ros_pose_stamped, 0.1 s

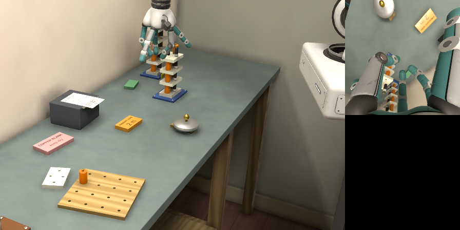R 572 -323 209, 3 -2 -100, 81 -58 3, 28, tips 0 -22 147, 112 -36 129, 13 18 147, -13 18 147, -113 -37 129. Camera 437 1116 673, 5 -90 -43, -100 -8 5
pose: {position: {x: 0.5721, y: -0.3230, z: 0.2090}, orientation: {x: 0.890, y: 0.455, z: 0.009, w: 0.014}}
gripper: {position: 0.0284}
thumb: {thumb_x: 0.0000, thumb_y: -0.0222, thumb_z: 0.1465}
index: {index_x: 0.1124, index_y: -0.0365, index_z: 0.1295}
middle: {middle_x: 0.0130, middle_y: 0.0179, middle_z: 0.1466}
ring: {ring_x: -0.0129, ring_y: 0.0182, ring_z: 0.1465}
little: {little_x: -0.1128, little_y: -0.0366, little_z: 0.1292}

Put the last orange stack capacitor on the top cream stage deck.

pose: {position: {x: 0.5861, y: -0.2716, z: 0.1960}, orientation: {x: 0.890, y: 0.455, z: 0.009, w: 0.010}}
gripper: {position: 0.0285}
thumb: {thumb_x: 0.0000, thumb_y: -0.0224, thumb_z: 0.1465}
index: {index_x: 0.1120, index_y: -0.0364, index_z: 0.1298}
middle: {middle_x: 0.0131, middle_y: 0.0180, middle_z: 0.1467}
ring: {ring_x: -0.0129, ring_y: 0.0180, ring_z: 0.1466}
little: {little_x: -0.1121, little_y: -0.0365, little_z: 0.1296}
